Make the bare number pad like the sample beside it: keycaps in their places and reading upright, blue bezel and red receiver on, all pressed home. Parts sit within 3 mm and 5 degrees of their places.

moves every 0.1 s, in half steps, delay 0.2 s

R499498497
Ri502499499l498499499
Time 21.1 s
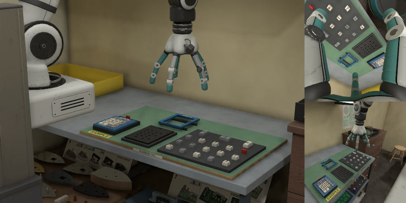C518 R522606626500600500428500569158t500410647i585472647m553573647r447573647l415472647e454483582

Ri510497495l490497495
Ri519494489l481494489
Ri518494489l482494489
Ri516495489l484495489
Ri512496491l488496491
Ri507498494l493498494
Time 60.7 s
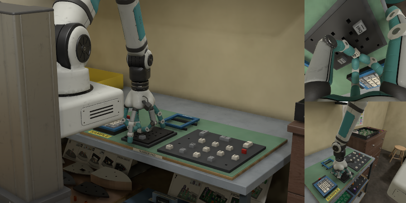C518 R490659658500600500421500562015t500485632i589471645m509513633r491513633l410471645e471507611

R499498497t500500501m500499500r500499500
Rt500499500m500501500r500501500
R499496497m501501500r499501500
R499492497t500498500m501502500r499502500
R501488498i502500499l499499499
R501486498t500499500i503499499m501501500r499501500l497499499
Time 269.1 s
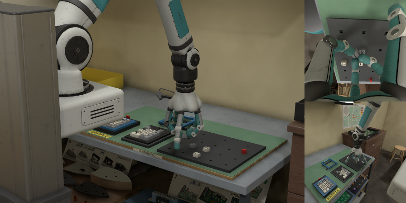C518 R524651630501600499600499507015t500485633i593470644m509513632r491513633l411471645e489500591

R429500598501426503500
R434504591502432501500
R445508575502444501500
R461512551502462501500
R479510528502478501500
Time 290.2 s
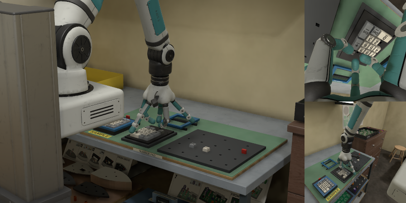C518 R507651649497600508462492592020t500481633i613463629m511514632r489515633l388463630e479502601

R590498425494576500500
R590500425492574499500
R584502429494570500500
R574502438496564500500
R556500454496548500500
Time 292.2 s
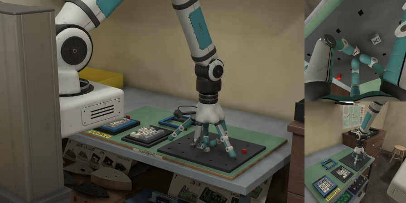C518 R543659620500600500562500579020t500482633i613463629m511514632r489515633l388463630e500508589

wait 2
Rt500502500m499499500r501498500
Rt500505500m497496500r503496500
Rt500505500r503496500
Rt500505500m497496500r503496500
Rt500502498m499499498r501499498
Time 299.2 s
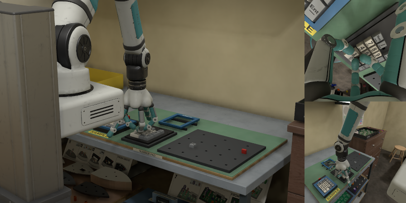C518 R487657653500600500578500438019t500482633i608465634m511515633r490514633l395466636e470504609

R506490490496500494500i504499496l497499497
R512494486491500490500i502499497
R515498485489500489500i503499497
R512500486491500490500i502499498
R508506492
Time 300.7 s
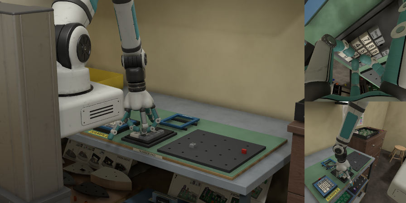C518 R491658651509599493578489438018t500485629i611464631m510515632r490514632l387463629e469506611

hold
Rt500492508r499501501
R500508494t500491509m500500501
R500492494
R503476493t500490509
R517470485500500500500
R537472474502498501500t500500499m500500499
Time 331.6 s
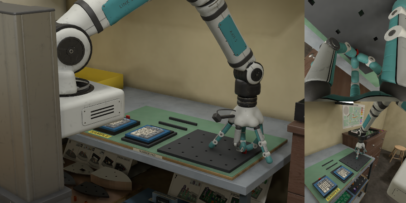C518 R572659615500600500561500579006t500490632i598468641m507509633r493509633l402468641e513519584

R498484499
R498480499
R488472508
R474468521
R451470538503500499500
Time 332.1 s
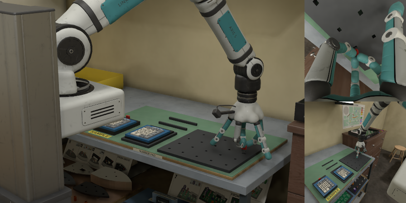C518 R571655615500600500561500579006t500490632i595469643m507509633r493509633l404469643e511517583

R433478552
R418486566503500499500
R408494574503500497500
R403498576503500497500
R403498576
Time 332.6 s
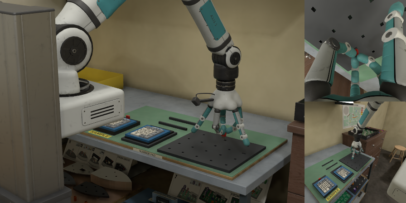C518 R554650629502600501561498579006t500490632i595469643m507509633r493509633l404469643e502509588

R403500576504500500500
R405500577504500500500
R406498575504500500500
R406498574504500500500
R416502567504500500500
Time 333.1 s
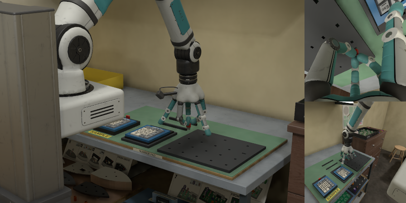C518 R528650651504600504562495579006t500490632i595469643m507509633r493509633l404469643e488506599

R428508559503500499500
R447510543503500499500
R466510525
R484508508
R496506500
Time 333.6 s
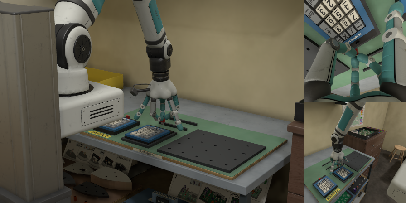C518 R509652667506600506562492578006t500490632i595469643m507509633r493509633l404469643e477508608

hold
hold
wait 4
R502496496
hold
hold
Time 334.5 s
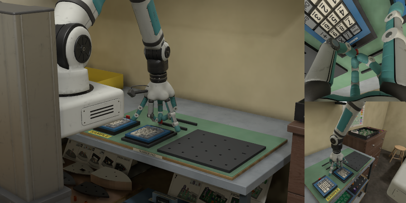C518 R507653668505600506562492578006t500490632i595469643m507509633r493509633l404469643e477509610

hold
R501504498t500506495m495494494r506493493
R500508500t500507495m494494494
R500508500
R501506498
R501506498
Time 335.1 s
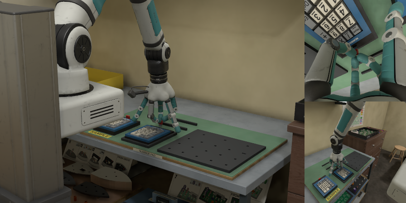C518 R508654668505600506562492578006t500490632i595469643m507509633r493509633l404469643e477509610

R501506498
R499506497
R500506496
R498508495
R498512495500502500500
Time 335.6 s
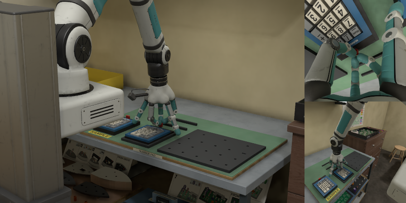C518 R508656668505600506562492578006t500490632i595469643m507509633r493509633l404469643e477511611

R498516495
R498518495500500500500
R497518492
R498518495
hold
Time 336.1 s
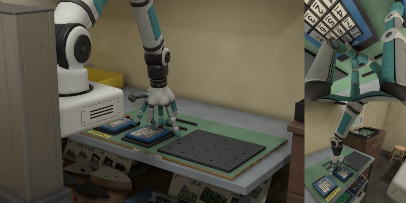C518 R508658668506600507562491578006t500491632i595469643m507510633r493510633l404469643e478512612

hold
hold
R500504496t500505497i504499498m497494496r504494496l497499498
R501498498t500502499i501500499m499498499r501498499l499500499
R501498498t500499500i499500500m500501500r500501500l499500500
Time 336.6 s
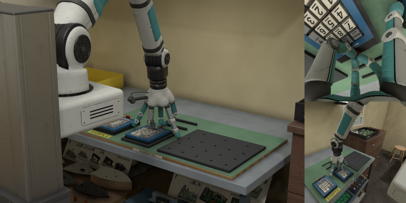C518 R507659668506600507562491578006t500491631i595469643m506510633r493510633l404469643e478512612

Ri499500501
R499490497t500499500m501502500r499501500l498499499
R499482497t500498500r499502500
R501480498t500496501i505498497m502503500r498503500l494498496
R503486499t500494501i510497493m503504500r497504500l490497493
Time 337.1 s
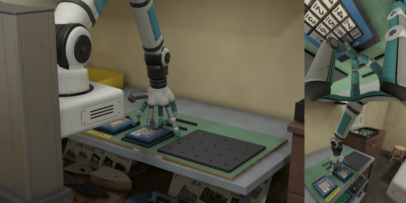C518 R507657668505600507562491578008t500490631i596469643m507511633r492511633l404469643e478512612

R508492506503500499500t500494501i512496491m503503500l492497494
R514496514503500497500i507498494l490497491
R512500514503500497500i505499496
R508504508503500497500i504499496
R504508502l495498496
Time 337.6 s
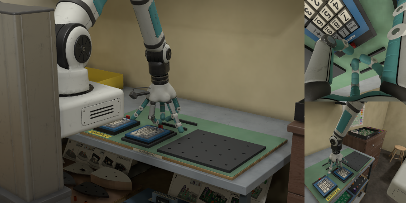C518 R510655670507599508562489578020t500482632i605466636m510515633r489515633l396466637e478511611

R500510500
R501510498i504498496
R501510498l496499496
R501510498t500499502i505498495l496499496
R501510498t500498503i506498495
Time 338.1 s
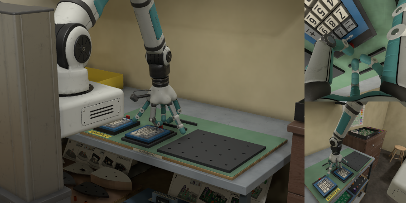C518 R510657671508599509562488578019t500483631i605466636m511515633r489515633l391465633e478512612

Ri507498494
Rt500497505i507497494
Rt500496506i505498495
Rt500495506i502499498
Rt500494507
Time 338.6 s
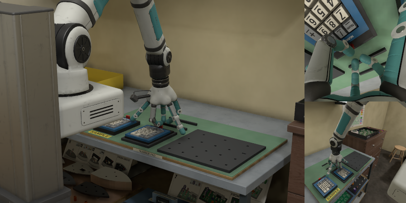C518 R510658671507599509562488578018t500485629i611464631m511515633r489515633l391465633e478513612

R501508498t500494507
R501504498
R501498498t500493508
R499492497
R498480495t500493505m501501499r499501499
R494452489500500500500t500490503m503504500r497504500
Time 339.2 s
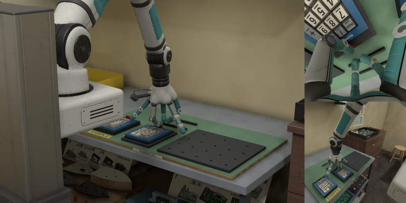C518 R510657671507599509562488578020t500483633i613463629m511515633r489515633l391465633e478512612

R492424484499500502500t500492498m505506500r495507500
R486420472497500503500t500493496m506508500r494509500
R481428464497500503500t500496496m505507500r495507500
R478442460494500504500t500498497
R476456459493500506500m502503500
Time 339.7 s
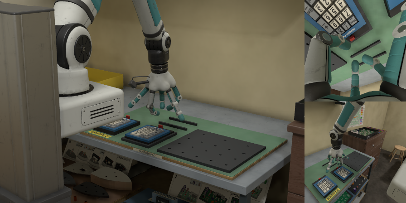C518 R508643668507599508562490578036t500471635i613463629m515520633r485520632l391465633e474502605

R476474459493500506500
R477488458494500504500
R477496458494500504500
R479498461496500505500
R485498470497500503500
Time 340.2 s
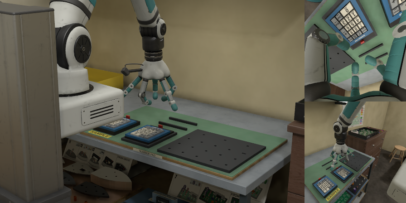C518 R502633657503600503562496578045t500469632i613463629m518525633r482525633l391465633e469494596

R489498480
R494498489499500502500
R498500495499500502500
hold
R501498498
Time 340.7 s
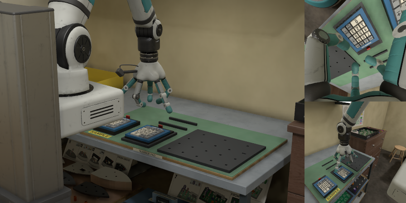C518 R498633651500600500562499578045t500469632i613463629m518525633r482525633l391465633e468491593

hold
hold
hold
hold
hold
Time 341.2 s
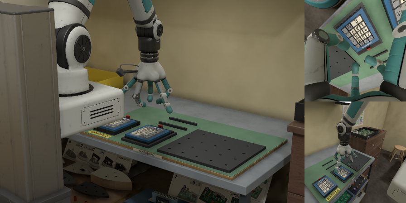C518 R498633651500600500562500578045t500469632i613463629m518525633r482525633l391465633e468491593

hold
hold
hold
hold
hold
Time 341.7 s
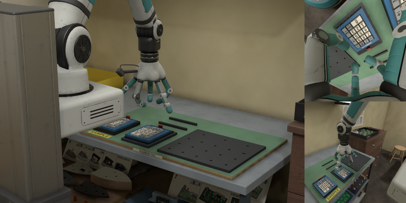C518 R498633651500600500562500578045t500469632i613463629m518525633r482525633l391465633e468491593

done
